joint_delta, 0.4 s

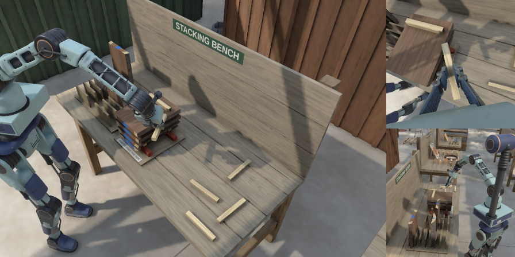R joints 3 55 -10 68 42 66 -115, 666 54 233, 5 50 -87, 100 -7 2, 19. Torso joints 449. Base. Camera 959 -888 1144, -11 72 -69, 99 15 1

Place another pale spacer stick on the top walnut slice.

R462494525499394613306481 T501 B500500500
